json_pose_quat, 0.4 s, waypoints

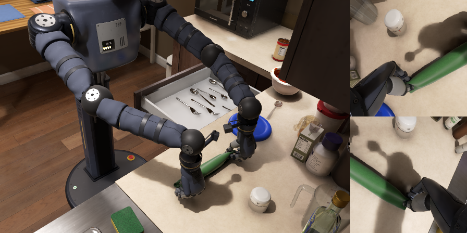R 652 -79 938, -54 -1 -84, 84 2 -54, 0, tips 16 38 126, 22 52 126, 4 50 127, -13 47 122, -27 49 109. L 649 147 937, -54 -1 -84, -84 -1 54, 0, tips 14 -38 126, 22 -50 125, 4 -51 126, -12 -47 121, -28 -49 109. Base. Camera 1074 -555 1741, -56 54 -63, 65 76 7
{"right": {"position": [0.652, -0.079, 0.938], "rotation": [0.199, -0.670, -0.686, 0.202], "gripper": 0.000, "thumb": [0.016, 0.038, 0.126], "index": [0.022, 0.052, 0.126], "middle": [0.004, 0.050, 0.127], "ring": [-0.013, 0.047, 0.122], "little": [-0.027, 0.049, 0.109]}, "left": {"position": [0.649, 0.147, 0.937], "rotation": [0.204, 0.682, -0.675, -0.197], "gripper": 0.000, "thumb": [0.014, -0.038, 0.126], "index": [0.022, -0.050, 0.125], "middle": [0.004, -0.051, 0.126], "ring": [-0.012, -0.047, 0.121], "little": [-0.028, -0.049, 0.109]}, "base": [0.000, 0.000, 0.000]}

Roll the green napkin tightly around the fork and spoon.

{"right": {"position": [0.651, -0.080, 0.937], "rotation": [0.197, -0.672, -0.685, 0.201], "thumb": [0.017, 0.058, 0.118], "index": [0.020, 0.041, 0.122], "middle": [0.005, 0.042, 0.123]}, "left": {"position": [0.648, 0.148, 0.937], "rotation": [0.202, 0.683, -0.674, -0.196], "thumb": [0.017, -0.058, 0.119], "index": [0.020, -0.040, 0.122], "middle": [0.005, -0.048, 0.124], "little": [-0.027, -0.049, 0.109]}}
